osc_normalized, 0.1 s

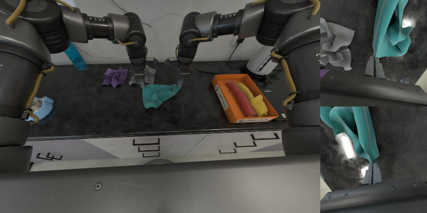R 572 -144 76, 0 0 -100, 100 -1 0, 2. L 574 73 78, 0 0 -100, -100 1 0, 3. Base. Head -3 56. Camera 122 -4 521, 56 -3 -83, -5 -100 0

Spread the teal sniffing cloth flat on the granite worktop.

[0.006, -0.002, 0.066, 0.000, -0.007, -0.006, 1.00, 0.008, 0.007, 0.065, 0.000, -0.006, 0.000, 0.90, 0.000, 0.000, 0.000, 0.000, 0.000]
